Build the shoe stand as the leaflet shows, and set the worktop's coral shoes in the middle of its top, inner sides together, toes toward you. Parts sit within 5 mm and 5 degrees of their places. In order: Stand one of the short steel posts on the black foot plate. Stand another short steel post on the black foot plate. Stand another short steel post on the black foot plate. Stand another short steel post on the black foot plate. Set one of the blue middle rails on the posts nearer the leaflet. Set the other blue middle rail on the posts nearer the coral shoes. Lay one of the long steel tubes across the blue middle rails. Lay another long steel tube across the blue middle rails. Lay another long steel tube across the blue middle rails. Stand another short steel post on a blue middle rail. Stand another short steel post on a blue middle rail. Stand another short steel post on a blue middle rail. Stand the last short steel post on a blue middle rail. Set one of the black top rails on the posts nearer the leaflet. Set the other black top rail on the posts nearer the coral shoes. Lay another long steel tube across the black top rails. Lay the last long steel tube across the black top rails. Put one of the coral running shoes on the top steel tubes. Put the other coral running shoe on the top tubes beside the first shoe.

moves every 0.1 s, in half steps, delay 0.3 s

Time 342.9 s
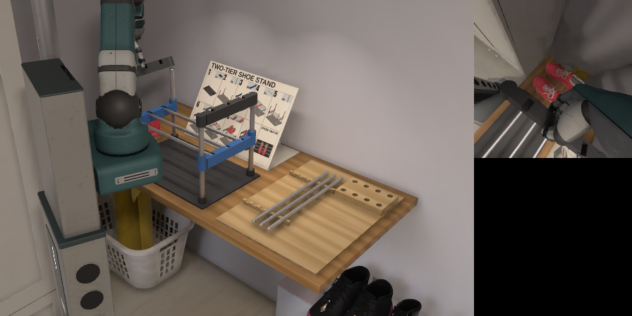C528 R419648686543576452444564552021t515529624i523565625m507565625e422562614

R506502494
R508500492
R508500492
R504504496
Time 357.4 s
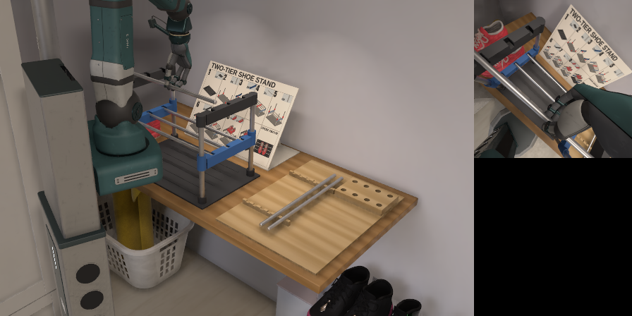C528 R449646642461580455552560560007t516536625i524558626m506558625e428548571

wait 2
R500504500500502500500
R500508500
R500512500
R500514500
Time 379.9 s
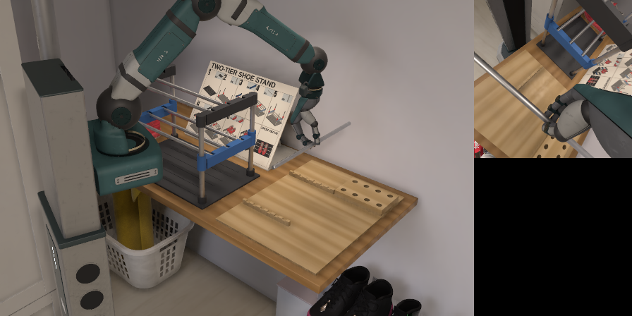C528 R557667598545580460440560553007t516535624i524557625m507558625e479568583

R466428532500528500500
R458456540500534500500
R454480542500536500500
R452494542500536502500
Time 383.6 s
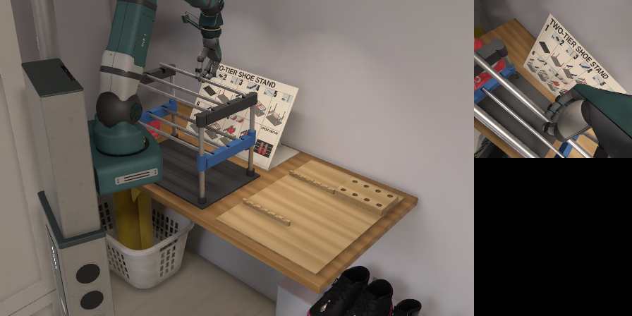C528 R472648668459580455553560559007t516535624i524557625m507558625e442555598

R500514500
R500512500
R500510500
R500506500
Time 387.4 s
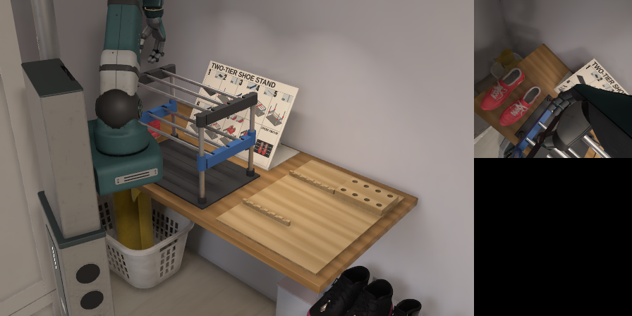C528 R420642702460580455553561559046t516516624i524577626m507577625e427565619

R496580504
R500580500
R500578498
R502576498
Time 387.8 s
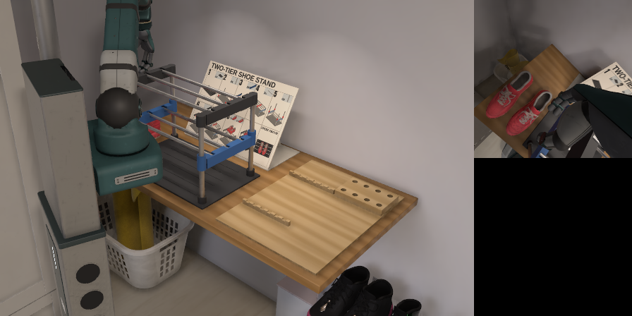C528 R411656708460580454553560560046t516516624i524577626m507577625e423572627

R502576498
R500568500
R500552500
R500532498
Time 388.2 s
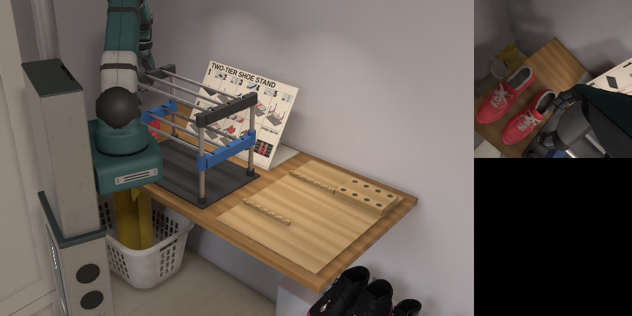C528 R410674708460580455553560560046t516516624i524577626m507577625e423577632

hold
R500502500
hold
hold
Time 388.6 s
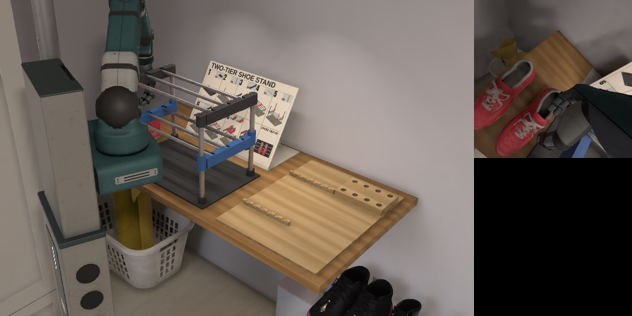C528 R410685708460580455553560560046t516516624i524577626m507577625e423581635

hold
R500516500
R500536500
R498546500
R498546498
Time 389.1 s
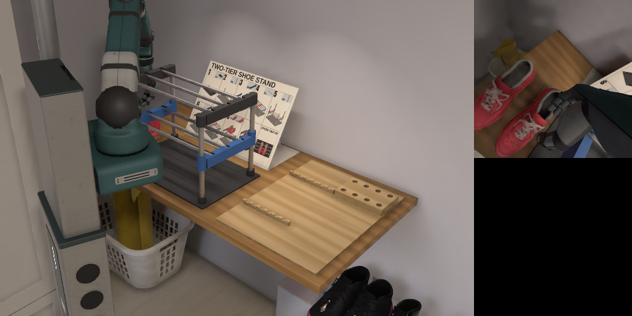C528 R410686708460580455553560560046t516516624i524577626m507577625e423582636

R496546496
R496546494
R493540490
R489534487
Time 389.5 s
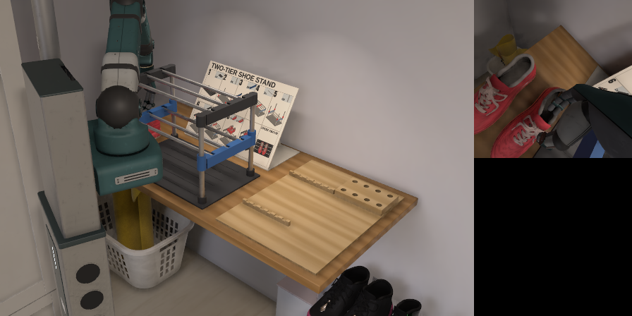C528 R410695708460580455553560560046t516516624i524577626m507577625e422586639

R487528485
R489522485
R494512492m499500500
R498502496
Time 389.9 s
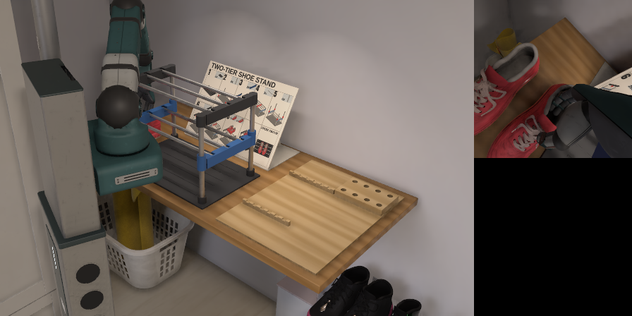C528 R408704706460580455553560560046t516516624i524577626m507577625e421589641

hold
hold
R500500500t500505500i500495500m500495500
hold
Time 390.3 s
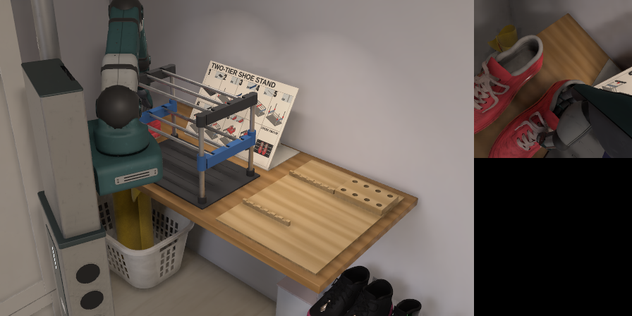C528 R407707704460580455553560560046t516516624i524577626m506578625e421590641

Ri500495500m500495500
Rt499503500i500495500m500495500
Rt499498500i500495500
Ri500495500m500495500
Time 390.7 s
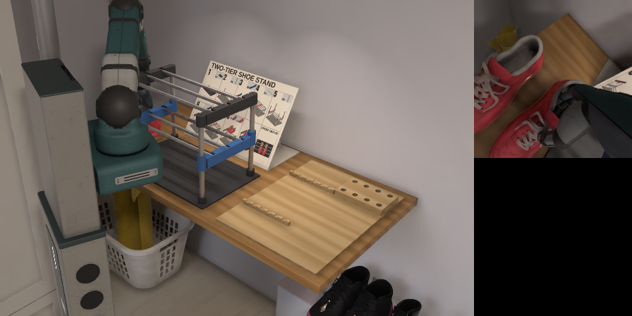C528 R407707704460580455553560560038t516520624i524573626m506573625e421590641

Ri500494500m500495500
Ri500494500m500495500
Ri500494500m500495500
Ri500494500m500495500
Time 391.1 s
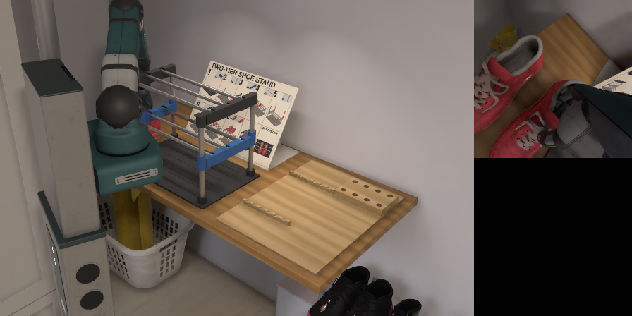C528 R407707704460580455553560560034t515518624i523568626m506568625e421590641

Ri500494500m500495500
Ri500494499m500495500
Ri500493499m500495500
Ri500499499m500495500
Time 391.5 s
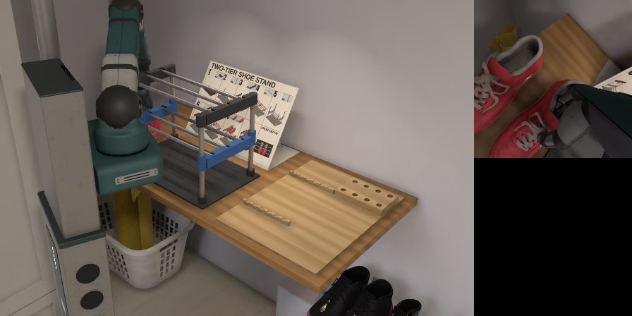C528 R407707704460580455553560560029t515518624i523561626m506562625e421590641

Rm500495500
Rm500495500
Rt500504500i500499500m500499499
Rt500509499i500496499m500498498
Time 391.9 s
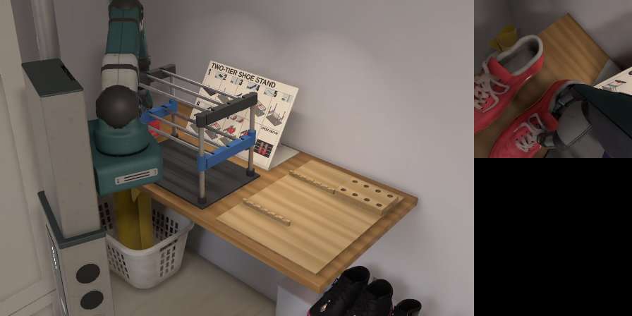C528 R407707704460580455553560560026t515516624i524558625m506556626e420590641

Rt501513498i499495498m499496497
Rt500511499
Rt500510499i499494499m499494498
hold
hold
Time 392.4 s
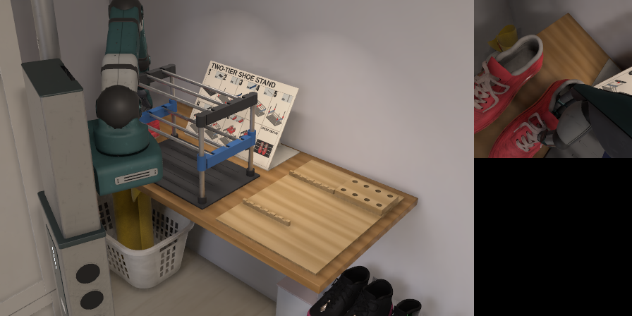C528 R407707704460580455553560560022t516520624i524558625m507555625e420590641

hold
hold
R500482500
R500462500
R500440500
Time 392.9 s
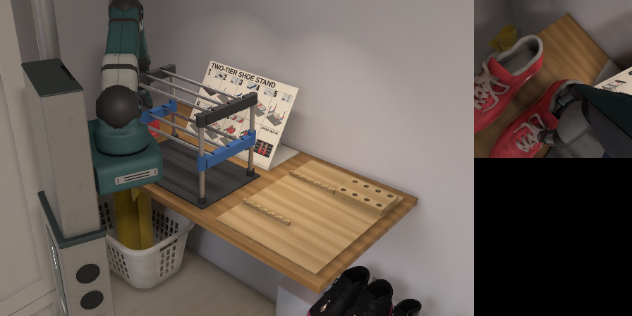C528 R407707704460580455553560560021t516520624i523557626m506554625e421590641

R502422500t499511498
R502410500t499512497i499494497
R500404500t499513497i499493497m500494497
R500402500t500514497
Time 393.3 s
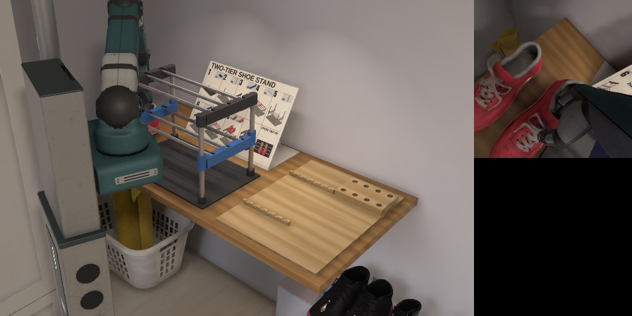C528 R407699704460580455553560560021t516520624i523557626m506554625e421586638

R500402500498500500500m499493497
R500402500t501512498
R500404500
R500404500
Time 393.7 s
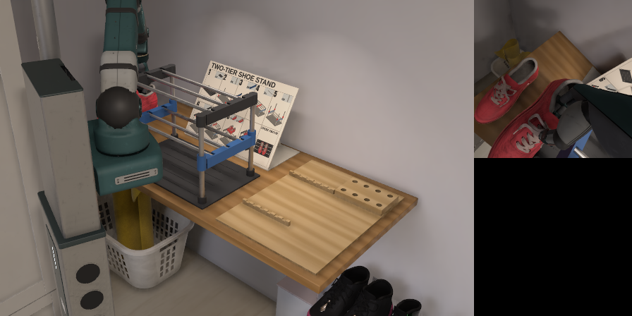C528 R407679704460580455553560560019t514522624i523556625m507554625e421576631

R500404498
R502404500
R502404500
R500404500
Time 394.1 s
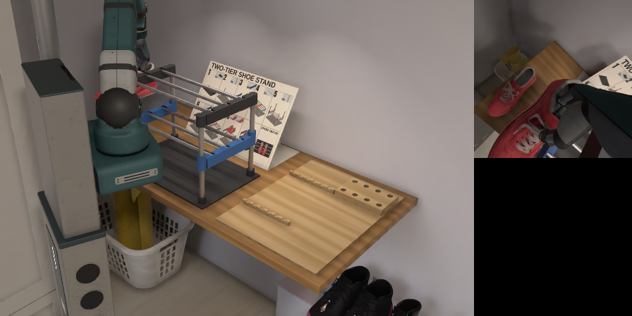C528 R407658704460580455553560560019t515522624i523556625m506554625e422570624

R502404498
R511408491
R525420479
R544446462
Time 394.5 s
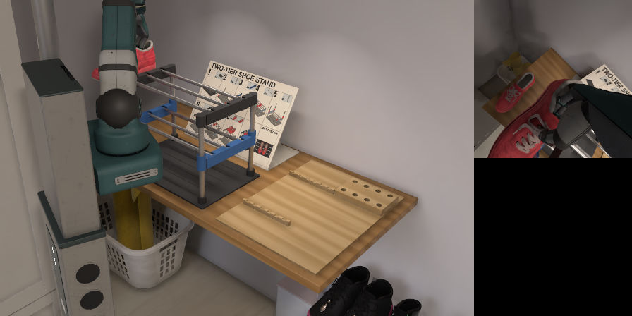C528 R407637704460580455553560560018t515522624i523556625m506554625e422566620

R559472449
R565490443500502500500
R565498443
R565502443
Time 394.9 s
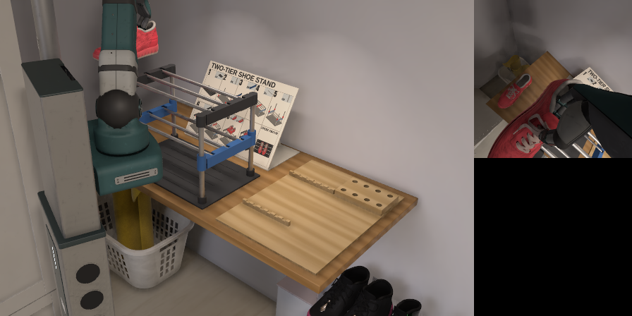C528 R412621700460580455553560560018t515522624i523556625m506554625e424562614

R565502443498500500500
R565500443
R565500443
R565500443500502500500
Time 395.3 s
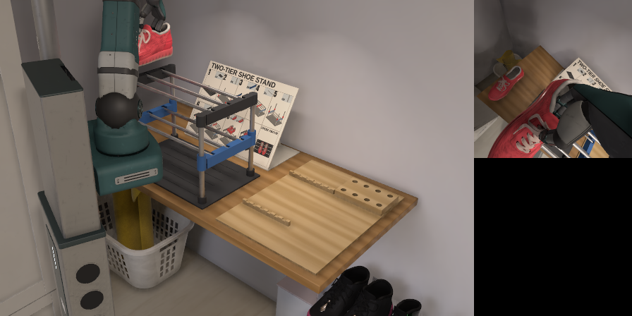C528 R426620687460580456554560559018t515522624i523556625m506554625e429555602

R565500443
R567502443
R567502443
R565500445
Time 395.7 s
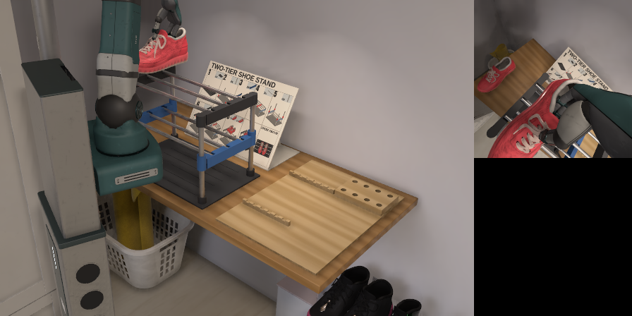C528 R441620675459580456554560559018t515522624i523556625m506554625e431551592

R565500443
R565500443498502500500
R565502445
R563502447
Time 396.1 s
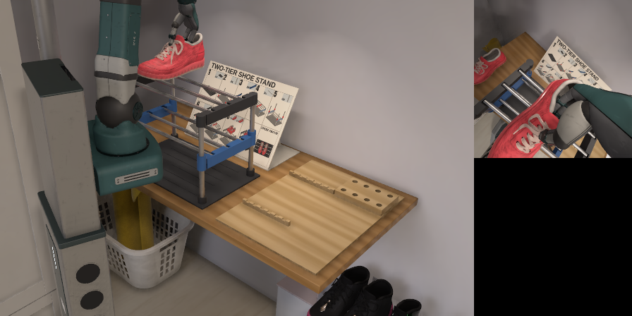C528 R455621663459580456555560559018t515522624i523556625m506554625e432549583

R559504451500500500500
R540516466
R521524483
R506518494
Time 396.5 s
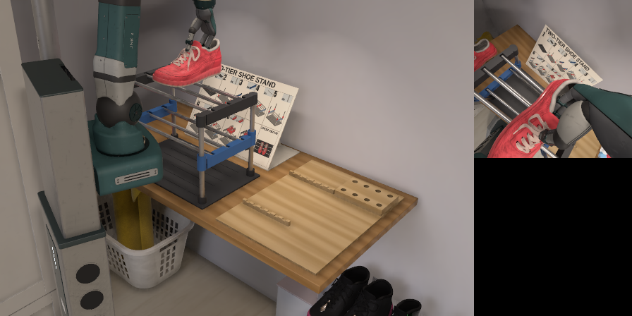C528 R469621650458580456555560558018t515522624i523556625m506554625e433548578

hold
hold
hold
hold
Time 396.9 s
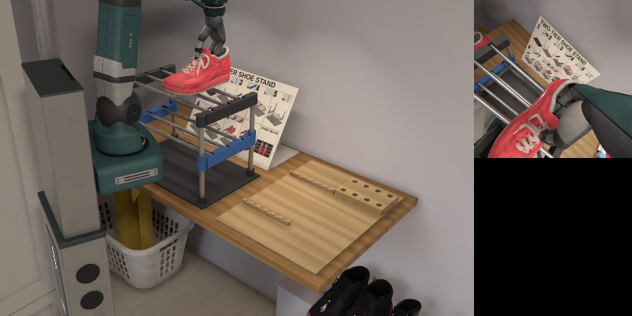C528 R475626645458580456555560558018t515522624i523556625m506554625e433548577

R500508506500498500500
R500516508500494500500
R502518506
R500516504
R496512500
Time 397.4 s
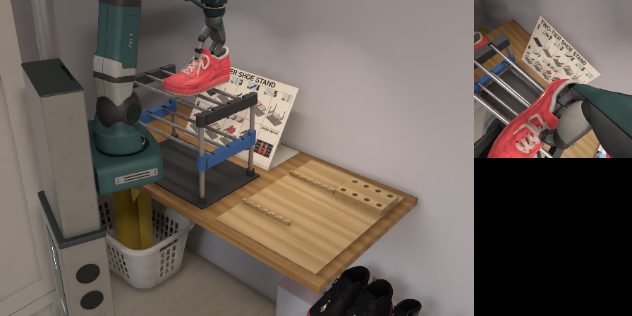C528 R475626646459580456555560558018t515522624i523556625m506554625e434548578

R494510500
R494508502
R494506502
R496504502
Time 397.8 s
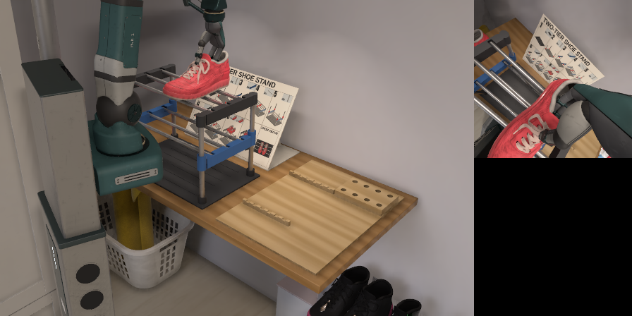C528 R475630647460580455553560559018t515522624i523556625m506554625e434549579

R498502500
hold
hold
Rt498488500i500499500m500499500
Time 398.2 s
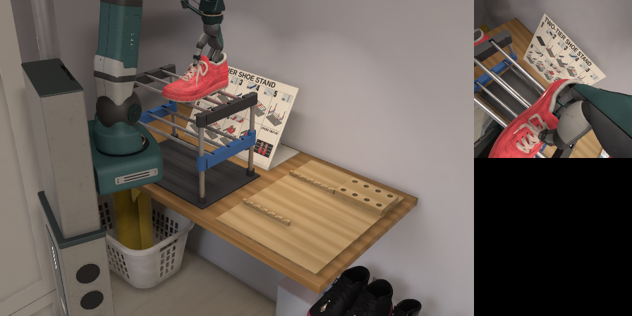C528 R474632647460580456554560559018t515521624i523556625m506553625e434549579

Ri500500501m500499500
Rt498488500i500500499m500500499
Rt499491500i500500499m500500499
Rt499494500i500499499
Rm500499500
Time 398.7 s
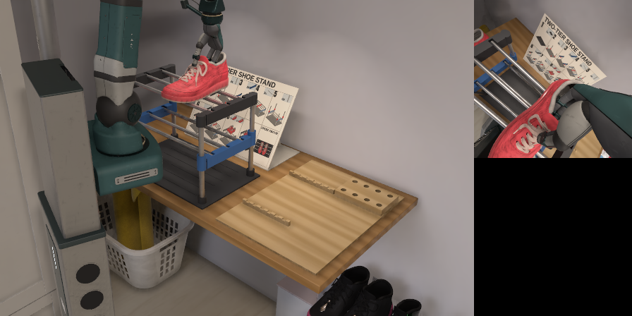C528 R474632647460580456554560559026t514514624i523556626m506553626e434549579

Rm500499500
Ri500499500
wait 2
R502500502
R506502506
R509496511
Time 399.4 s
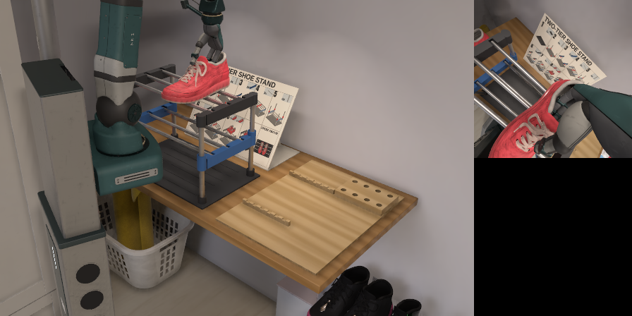C528 R474632647460580455554560559036t513505624i523557625m506554625e434549579

R513488513
R513480515i500501500
R513472515m500501500
R511460513
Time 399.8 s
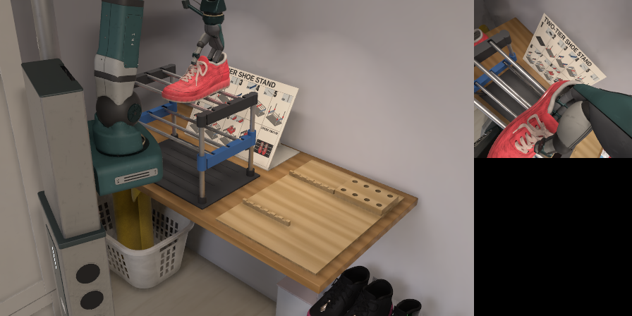C528 R475632648460580455554560559035t513505624i523557625m506553625e435549581

R509452512
R497446518
R479446527t500499500
R452468544
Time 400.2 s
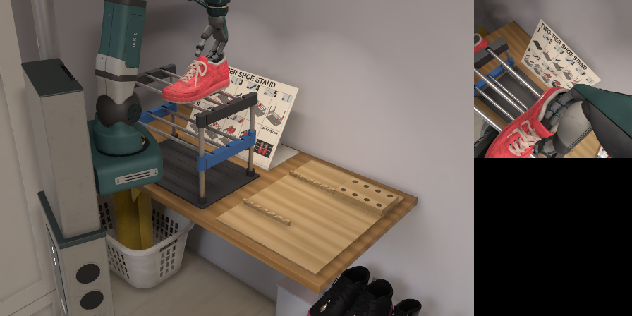C528 R477625651460580455554560559036t513505624i523557625m506554625e437550583

R429494560t500499500
R420506568t500499500
R418508568
R418508568
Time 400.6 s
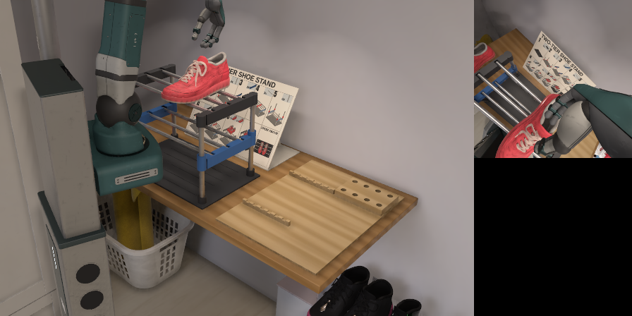C528 R473615658460580455554560559037t513504624i523557625m506554625e436550585

R418508568
R418508568
R418506568
R416506568
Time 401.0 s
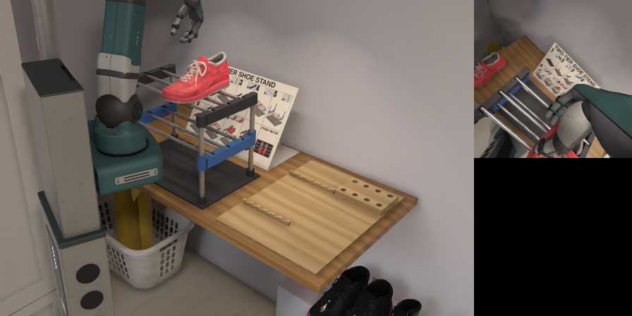C528 R455616672460580455553560559037t513504624i523557625m506554625e435552592

R418508568
R418508570
R418508568
R418508568
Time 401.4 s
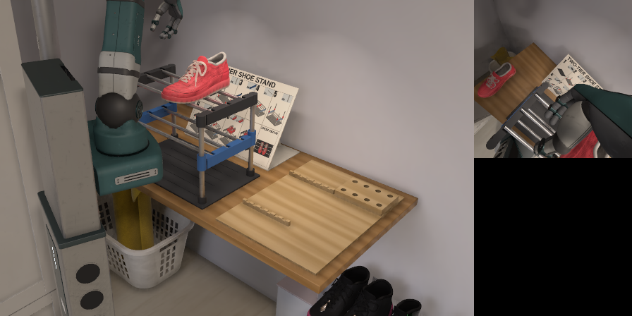C528 R437618687460580455553561559037t513504624i523557625m506554625e432556603

R418508568
R418506568
R421506566
R431506557
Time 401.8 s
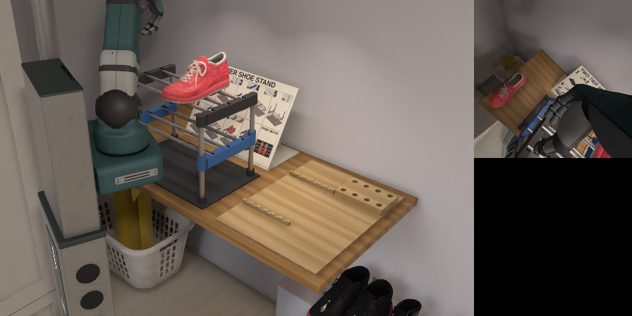C528 R419619702460580455553561559037t513504624i523557625m506554625e427564617

R443506549502500500500
R450508543506500500500
R450516541510500503500
R448528539514500503500
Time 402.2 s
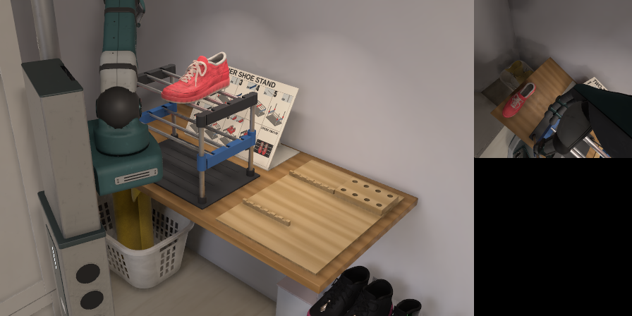C528 R402621717460580455553560559037t513504624i523557625m506554625e419579633

R456546534512500503500
R469560526
R483568517496502500500
R493572510492502500500
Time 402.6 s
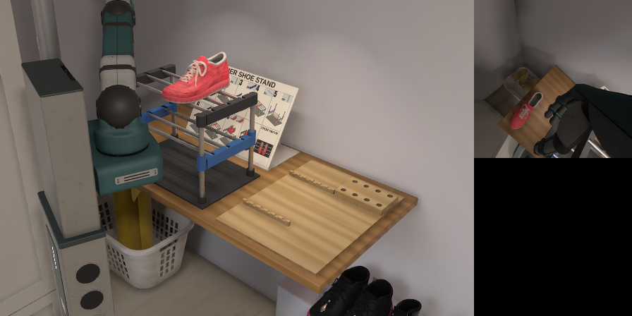C528 R390625726459582460553557563037t513504624i523558625m506554625e414595643

R498570504492500498500
R500568498492500498500
R500570500494500500500
R500574502496500500500
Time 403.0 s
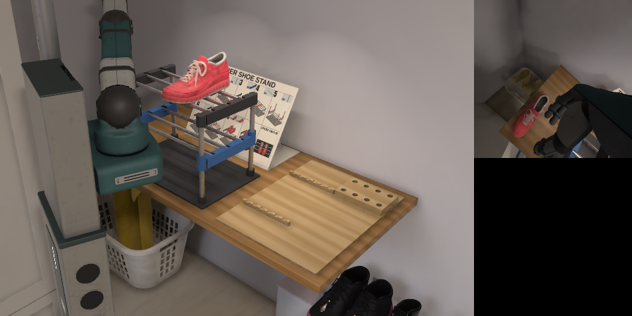C528 R386639730459582460553558562037t513504624i523558625m506554625e411602646

R502574500498500500500
R502574500
R500576500
R500578500
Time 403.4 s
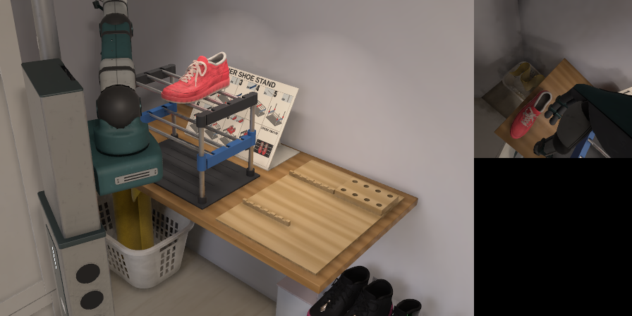C528 R386655730460580455553560559037t513504624i523558625m506554625e411604646

R500576500
R500570500
R500558500
R500542500
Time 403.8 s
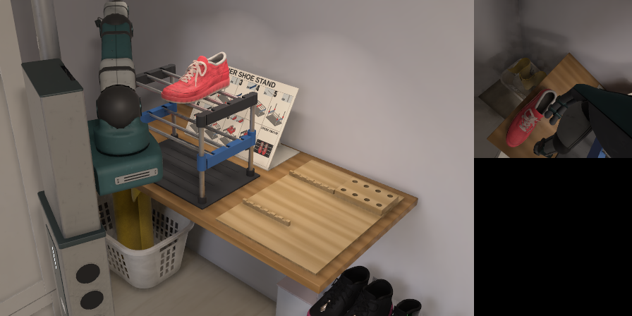C528 R386672730460580455553560559037t513504624i523558625m506554625e411605647

R500520500
hold
hold
hold
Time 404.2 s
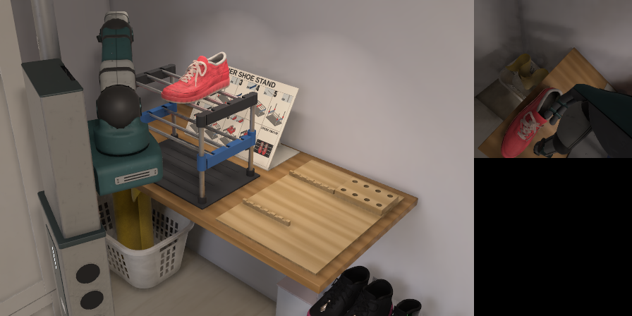C528 R386685730460580455553560559037t513504624i523558625m506554625e411609648

hold
R500516500t502513500i500516500m500522500
R500534500500498500500
R498542500i501516500
R498544498m500507500
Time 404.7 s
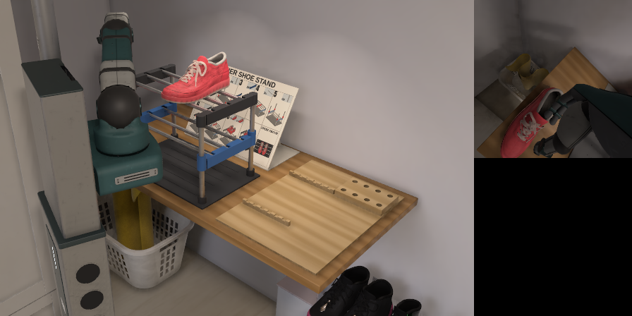C528 R386685730460580455554560559037t513504624i523558625m506554625e411609648

R498544496
R496542496
R494540494
R491532489
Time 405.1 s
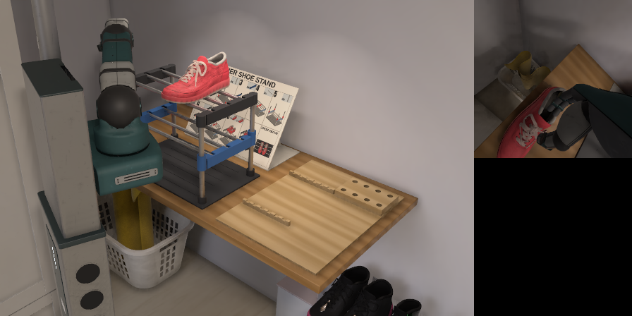C528 R385694730460580455553560560045t515516624i524576625m506576625e410614649

R489524485
R491520486
R494512492i500501500
hold
